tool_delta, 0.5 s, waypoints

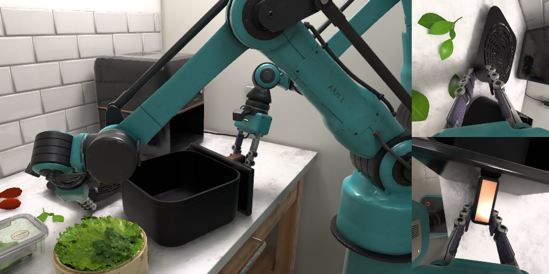R 90 372 823, -25 94 -21, -63 0 77, 32. L -269 394 716, -6 71 71, -6 -71 70, 26. Camera 429, 0 32 95, 100 -1 0

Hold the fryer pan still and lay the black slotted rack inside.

R500500499500500500490 L500500500500501501474
